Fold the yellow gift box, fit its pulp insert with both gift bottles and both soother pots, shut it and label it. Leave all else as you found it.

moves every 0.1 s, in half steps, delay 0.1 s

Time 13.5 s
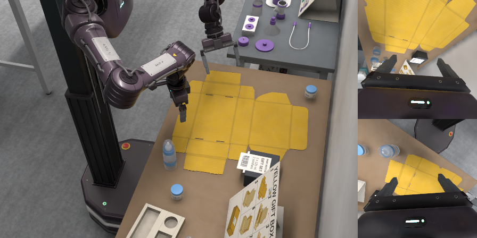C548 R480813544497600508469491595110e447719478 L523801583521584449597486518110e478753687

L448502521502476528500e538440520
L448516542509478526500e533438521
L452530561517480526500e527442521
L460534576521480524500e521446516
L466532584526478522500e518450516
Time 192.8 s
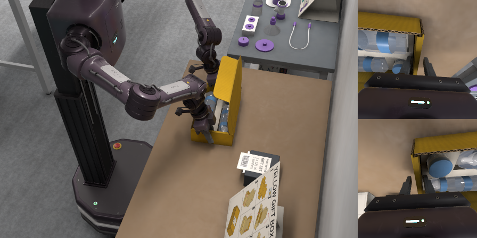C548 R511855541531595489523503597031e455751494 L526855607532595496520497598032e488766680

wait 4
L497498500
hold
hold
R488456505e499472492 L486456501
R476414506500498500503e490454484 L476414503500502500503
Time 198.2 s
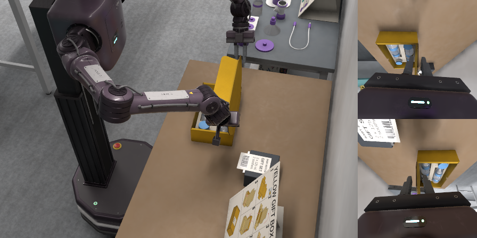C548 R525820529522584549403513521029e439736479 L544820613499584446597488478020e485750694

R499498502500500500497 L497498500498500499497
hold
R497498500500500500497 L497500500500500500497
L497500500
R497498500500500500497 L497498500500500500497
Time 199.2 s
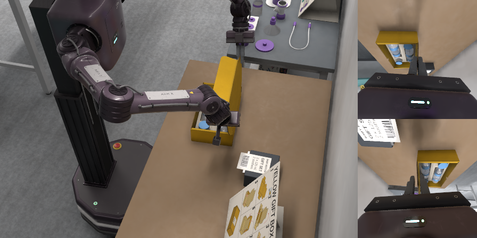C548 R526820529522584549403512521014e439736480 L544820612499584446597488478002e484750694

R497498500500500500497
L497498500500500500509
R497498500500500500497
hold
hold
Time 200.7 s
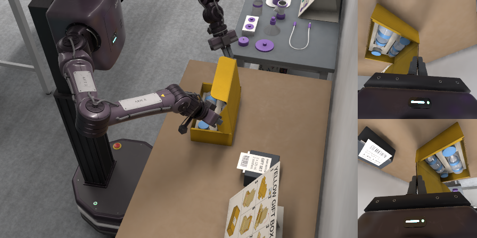C548 R517821534554579529441511580003e423741472 L535822612537579451587488547003e471755708

R486502531511570494500e541510514 L474504478487428499500e520520477
R491504532511570496500e567512527 L479504476489428501500
R494504532511570496500 L480504474489430501500
R491508532510564495500 L479508476489436498500
R486514528508554491500 L476514482490448496500
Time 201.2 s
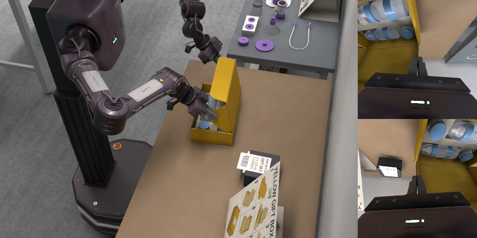C548 R515822542566575495504503600003e434745477 L529823606562575477538497592003e476762701

R474528520505530488500e544534538 L468528491491470492500
R466538515501510487500e512518513 L462538498495490488500e498496509
R468534512498500485500e505498504 L465534501496500486500e503456521
R479526508496498486500e515480508 L476526500496502486500e517442507
R486524507498498487500 L484524500496502486500e532442485
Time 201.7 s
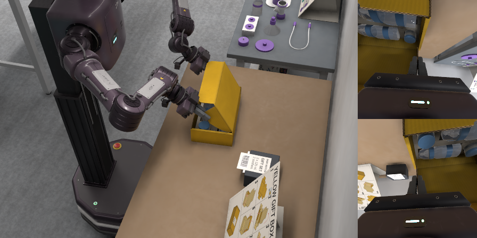C548 R508829546574565483523499597003e445751484 L521830604574565485519501598003e480764695

R489524506498498487500 L486524498498502487500e543442460
R489524504496500489500 L489524501498502487500e547442437
R492516501497500492500 L495516506499502492500e532462451
Re512494513 Le508496485
L499504502502500501500
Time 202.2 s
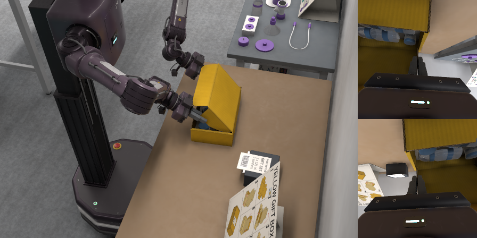C548 R506834546582555481523498597003e454742492 L519834605581555482520501598003e491747683

L499504502
R500502500500498503515
R500502500
hold
R500502500500500500500
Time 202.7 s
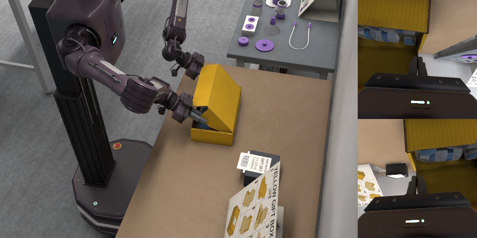C548 R506834546581556482523499597013e455741492 L519834605581555483520501598003e491747683

L499502502
L499502502500500500500
R499496502
R472478508
R437454511500498503506
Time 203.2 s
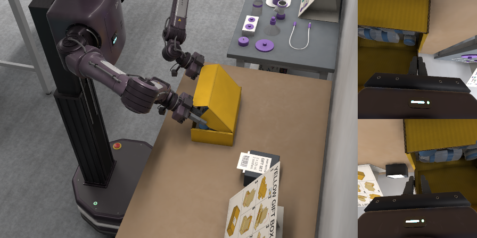C548 R505834547581555482523499597018e455741493 L519834605581555483520501598003e491747683

R438446489495482517500e417480428
R465450458488460535511e387428420
R484456446485446545500e362434424
R489458445485440548515e357478439
R497464460488436548500e407504467
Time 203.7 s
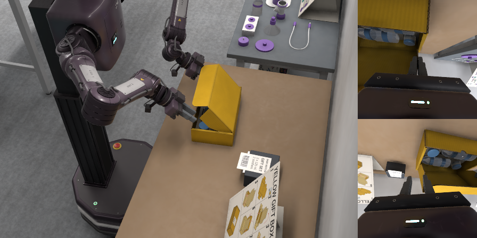C548 R495821539566575500490509599034e430733475 L519834605582555483520501598003e491747683

R510466485495434546506e478492494
R524470515502432547500
R534472537507432543506
R537472546510432543500
R534470546511432542505
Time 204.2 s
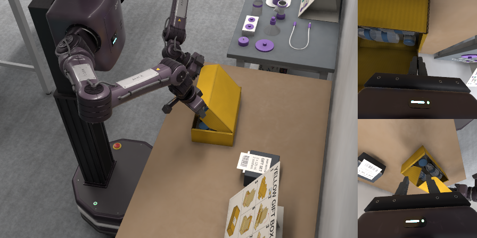C548 R500812540520594529431493572046e426728474 L519834605582555483520501598003e491748683

R531470546511436539500
R527476545509442535500e618464617
R526482552508450531500
R529494573507466519500
R526510595504480511500
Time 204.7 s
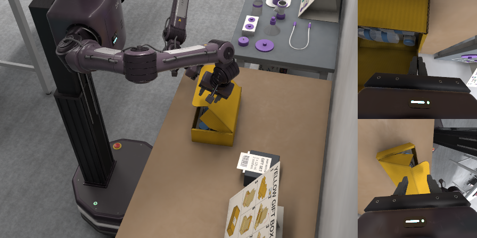C548 R509806553471589535411461525051e457719501 L519834605581555483520501598003e491747683

R521522601
R518528595500498500500 L499500502500500500515
R513536573
R508534549 L498500499
R502520523
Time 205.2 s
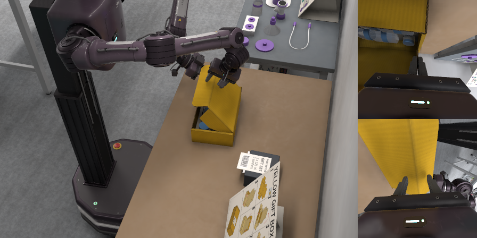C548 R515814578465588533412458519051e470726524 L519834606581556483520501598003e491747683

L487492502502500501511
L457468513502504504500
L442452527505510507511
L467462543512522513500e439474603
L499478555520534520500e407486631
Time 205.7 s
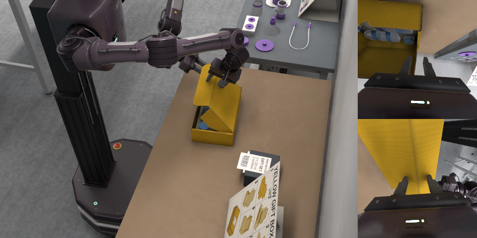C548 R515815579466588534411458519051e471728526 L511828609577560480526499596031e488743689

L515486561523542523513e392494621
R497500500 L520490560529552525500e400504590
L521496545530562526513e438500549
L522510511527570524500
L524520476521576518514
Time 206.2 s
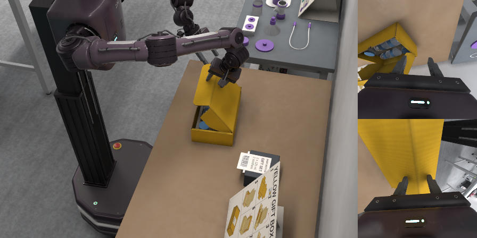C548 R515815580466588534411458520051e471728526 L516825624548581466570488571057e463741716

L524526454518578516500
L522530450515578516514
L519530451514578515500e583480411
L518534455512572513506
L513552467511556509500
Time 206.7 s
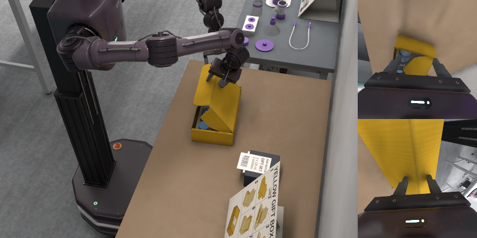C548 R516815579466588534411458520051e471728526 L523833612505591459600495502090e480737700

L506566478508538507500
L502550491503518503500
L500524497
L496514502
L496512499
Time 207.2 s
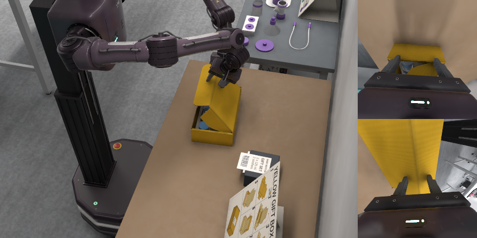C548 R516815579466588534411458520051e471728526 L525846608492593463598500478090e490740685

hold
hold
R489512498496500486500
R480522498494500471500e480498435
R477524499493500462500
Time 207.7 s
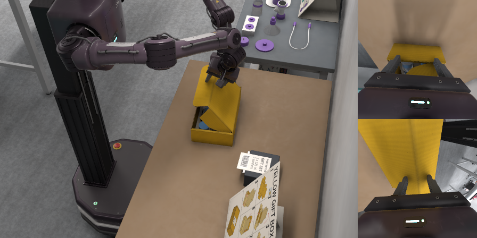C548 R514817580473591532408465520051e470728523 L525846608492592462598500478090e490741685

R482520500492500461500
R483520501493500462500
R486520501493500462500
R486522501492500464500
R489522501492500464500
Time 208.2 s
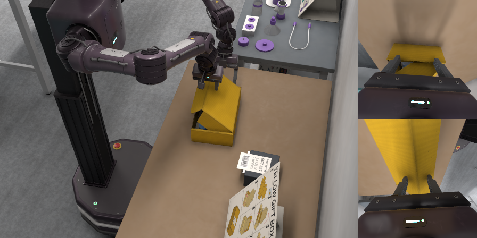C548 R510823580507597525402502521051e464727508 L525846608492592463598500478090e490741685

R489520501493500462500
R490520499493500462500e498504496
R493520499492500464500
R496518499490500462500
R496518499492500461500
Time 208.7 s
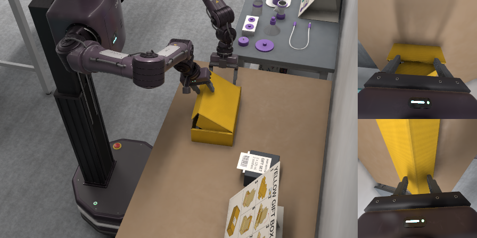C548 R507828581540590518409536520051e462728505 L525846608492592463598500478090e490741684

R497518500492500461500
R498520499492500461500e516526522
R498520499493500462500e514522526
R497522500492500464500e518524537
R496524499492500469500e520522541
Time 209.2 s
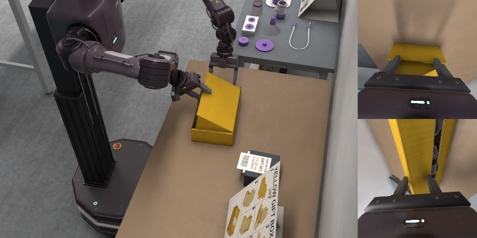C548 R506834581569571512428568516051e466734509 L525846608492592463598500478090e490741684

R493522499498500487500e513514522
R490518499502500507500
R489510501506500529500
R489502501509500545500
R489494501512500550500e481482464
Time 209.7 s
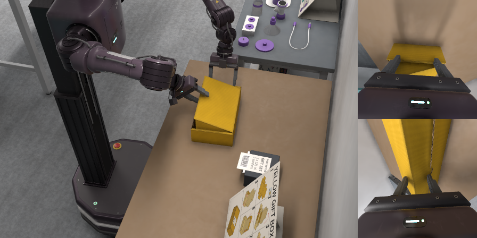C548 R504838581566574512425564516051e467738511 L525846608492592462598500478090e490741684

R486492501511500552500e489478479
R483490501511500552500e491480486
R479490503511500552500
R469492505512500553500
R468492506510500549500
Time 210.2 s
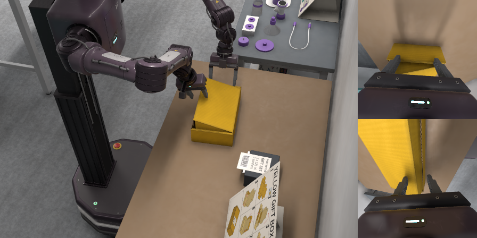C548 R500836582524595521404519521051e464734505 L525846608492592463598500478090e490741685

R478494504508500531500
hold
hold
hold
R496508499
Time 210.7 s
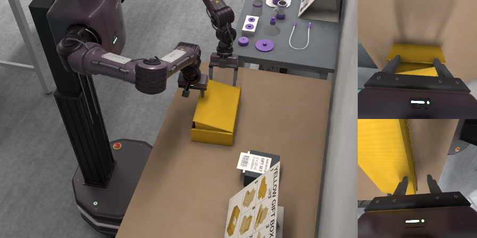C548 R496835583506597525402500521051e463734505 L525846608492592463598500478090e490741685

R496516499
R498520499
R498520499
R498526499
R498532499
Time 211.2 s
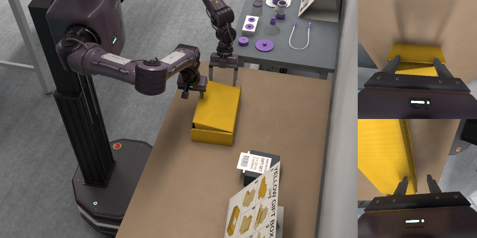C548 R496837583507596526402502521051e463736505 L525846608492592463598499478090e490741684

R498532499
R498532499500500506503
hold
R498532499499500507503
R498530499499500507503
R498530499502500507503
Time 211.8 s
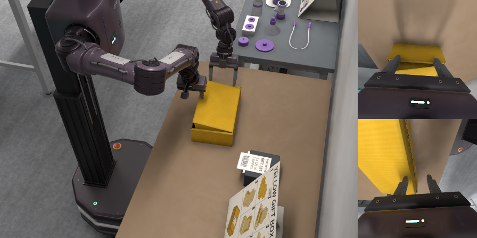C548 R496837583509596525402503521050e464736505 L525846608492593463598499478090e491741684

hold
hold
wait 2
L497510503
hold
R500520497 L498510506
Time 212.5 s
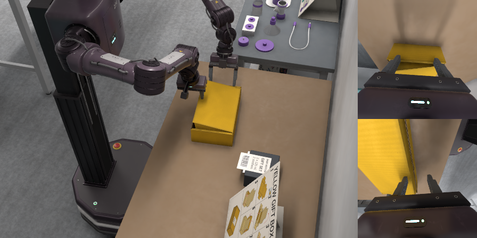C548 R496837583509596525402503521052e464736505 L525846608492592463598500478090e491741684

R500510497e503496505
R500500497e502494504
R500492497
R498492499 L499508507
hold
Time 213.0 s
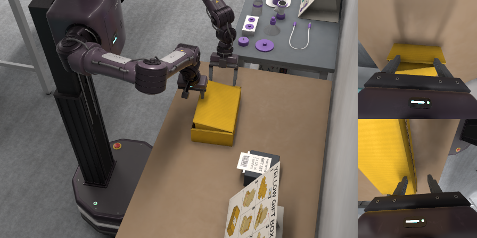C548 R496836583506597525402501521053e464735505 L525846608492592462598500478090e490741685

R499504502 L498508506
R499512502
R499516502
R500522500
R500528500
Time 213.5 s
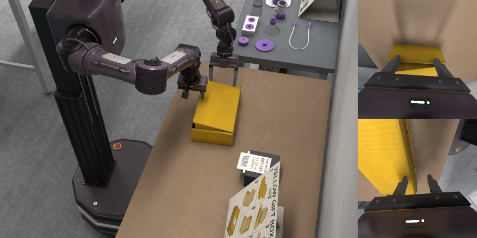C548 R496837583506596525402501521053e464735505 L525846608492592462598499478090e490741685

R498534499
R498534499
hold
hold
R498520499 L496470499503500500485
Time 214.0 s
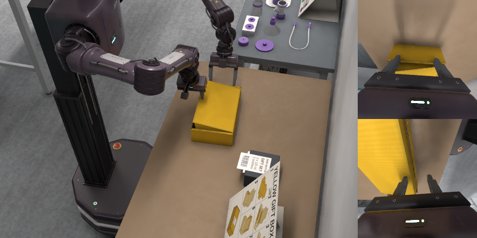C548 R496837583509596525402503521052e464736505 L525846609492592463598500479090e490741684

R498508499 L490434494503500500474e494458510
R498498499 L471428488504498498500
R500488500 L440448487508498497467
R497488500 L421464484511500496500
L415476484513500498490
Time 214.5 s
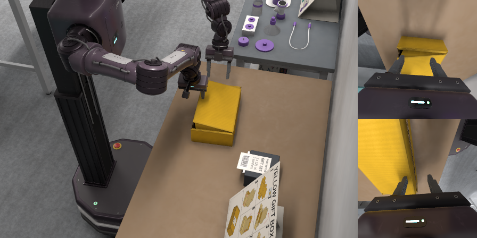C548 R496836583506597525402501521053e463735505 L519834607493594466598500479062e488734688

L419488483511500499500
L429500481508502499500e511494475
L457518479506502500500
L485532481
R498508499 L494532489
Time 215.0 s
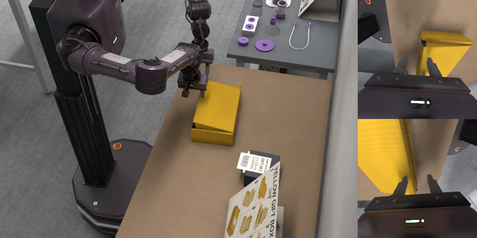C548 R496835583506597526402500521053e463735505 L500832602495597475598500479052e489732685

R497514500 L497522497
R496516502 L497518500
R496518502 L497518500
R496524502 L497524500
R497528500 L497530500
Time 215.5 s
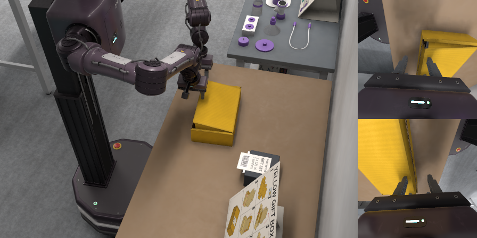C548 R496837583507597525402501522053e464736505 L500837601496597475598499479052e491735683

R499528502 L497530500
hold
hold
R496520502 L501496511502498507500
R496512502e503500505 L507468522502490507488e487478521
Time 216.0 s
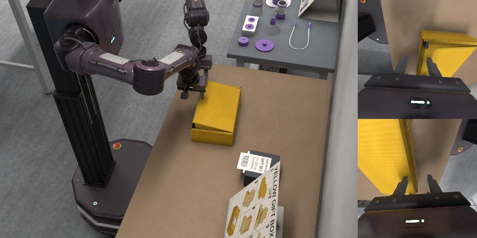C548 R496837583509596525402503522053e464737505 L499837600498597474598496479051e491735683

R496506502 L521464531503466503500
R496500502 L531478540507444498476
R496500502 L535492542511432496500
L537498540511430496467
L536504537510430495500e504498493
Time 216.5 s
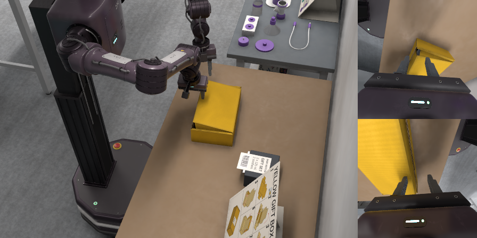C548 R496837583507597525402501522053e464735505 L507832609506598480599497517035e488733689

L539506534509428492489
L544510525511428491500
L548518515509428489500
L554524499506430487500
L556530488505432483491e530524423
